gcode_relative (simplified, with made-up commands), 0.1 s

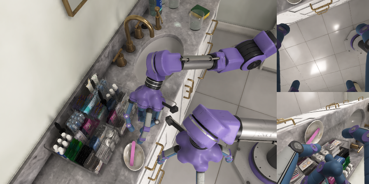R 860 -220 149, 55 38 -74, 82 -39 41, 21, tips 0 -20 179, 72 0 179, 0 20 179, 26 0 113. L 737 -15 201, 0 0 -100, -38 -92 0, 195, tips 0 110 179, 110 0 179, 0 -110 179, -110 0 179. Camera 922 165 1002, -12 -53 -84, -92 38 -10

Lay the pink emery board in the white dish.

M2
